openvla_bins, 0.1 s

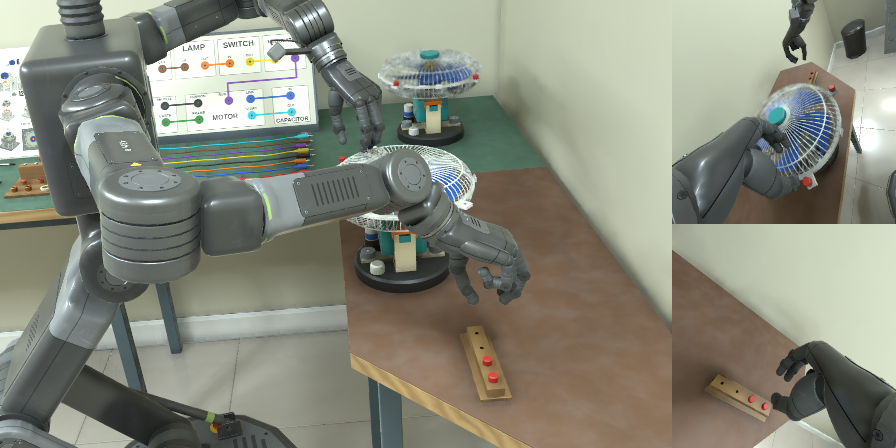R 206 94 955, 17 87 47, 98 -17 -6, 25, tips 15 27 124, 24 67 125, 6 66 125, -10 40 66, -22 39 60. L 33 -150 1265, 8 88 47, -73 -27 63, 41, tips 15 -19 125, 24 -74 126, 6 -75 125, -10 -40 66, -21 -39 60. Camera 688, -7 -88 -47

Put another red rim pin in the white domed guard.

129 144 136 128 128 128 66 128 128 128 128 128 128 128 128 128 128 128 128 128 128 128 128 128 128 128 128 128 108 128 128 128 128 128 128 128 128 128 128 128 128 128 128 128
